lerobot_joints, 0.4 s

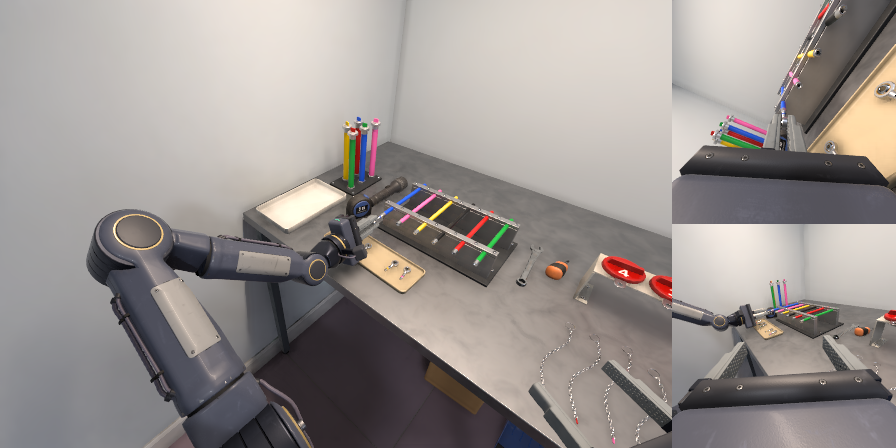R joints 5 -3 0 142 102 53 32, 375 -69 145, 58 81 -7, 81 -58 -3, 110. L joints -99 -39 -116 118 -35 -36 84, 560 374 75, 100 -6 -2, -4 -38 -92, 9. Torso joints 340. Camera 37 56 547, 60 50 -62, 64 -77 0
{"right_j1.pos": 5.2, "right_j2.pos": -2.9, "right_j3.pos": 0.5, "right_j4.pos": 142.3, "right_j5.pos": 101.8, "right_j6.pos": 53.4, "right_j7.pos": 32.2, "right_grip.pos": 100, "left_j1.pos": -99.0, "left_j2.pos": -38.9, "left_j3.pos": -116.0, "left_j4.pos": 118.5, "left_j5.pos": -35.2, "left_j6.pos": -35.9, "left_j7.pos": 84.5, "left_grip.pos": 8, "t1.pos": 340.4}

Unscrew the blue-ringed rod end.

{"right_j1.pos": 5.2, "right_j2.pos": -2.9, "right_j3.pos": 0.4, "right_j4.pos": 142.3, "right_j5.pos": 101.9, "right_j6.pos": 53.4, "right_j7.pos": 32.1, "right_grip.pos": 100, "left_j1.pos": -92.8, "left_j2.pos": -51.3, "left_j3.pos": -102.5, "left_j4.pos": 118.5, "left_j5.pos": -22.9, "left_j6.pos": -28.8, "left_j7.pos": 111.0, "left_grip.pos": 0, "t1.pos": 340.6}
